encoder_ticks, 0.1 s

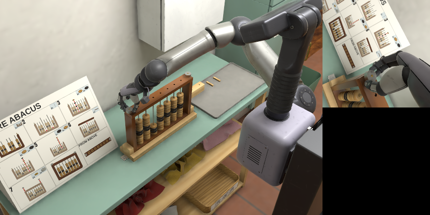R joints 128 3 64 91 -85 -51 67, 490 165 224, -1 0 -100, 92 39 -1, 17, tips 12 24 104, 20 55 105, 5 53 104, -8 35 48. Torso joints 721. Base. Camera -277 762 1086, 54 -52 -66, -70 -71 0
3507,2078,2778,3079,1084,1469,2809,17,12,24,104,20,55,105,5,53,104,-8,35,48,721,0,0,2048

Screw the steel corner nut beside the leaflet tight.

3558,1929,2736,2974,1158,1277,3140,2,15,34,101,19,48,103,5,50,103,-8,36,47,720,0,0,2048
